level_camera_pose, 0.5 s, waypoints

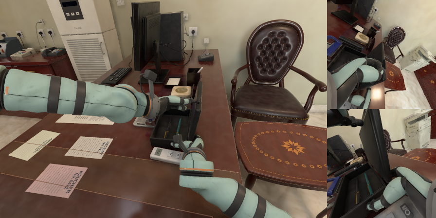R 33 410 409, -54 42 73, 84 15 53, 66, tips 13 0 105, 17 79 105, 3 78 105. L 66 255 377, 95 24 -18, -7 -39 -92, 0, tips 28 -66 80, 25 -93 102, 4 -34 54. Camera 436, -5 55 83, 100 8 0
R508602352446542573584515553066t500500500i500500500m500500500 L517564344595524482493461408000t500500500i500500500m500500500

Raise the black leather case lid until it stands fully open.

Rt500499500m500501500 L511563344596524483494459409000t500500501i500499499
